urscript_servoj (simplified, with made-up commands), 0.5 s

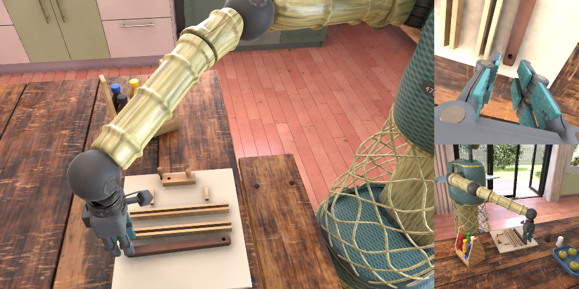R joints 97 6 60 46 -64 -75 -130, 993 -4 66, 0 0 -100, 26 96 0, 27. Torso joints 588. Camera 941 412 741, -27 -65 -71, -92 39 0
servoj([1.6874, 0.1021, 1.0556, 0.7989, -1.1256, -1.3057, -2.2680])
rq_move(193)
set_torso([0.588])

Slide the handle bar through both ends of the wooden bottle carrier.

servoj([1.6759, 0.1051, 1.0756, 0.7945, -1.1411, -1.3056, -2.2664])
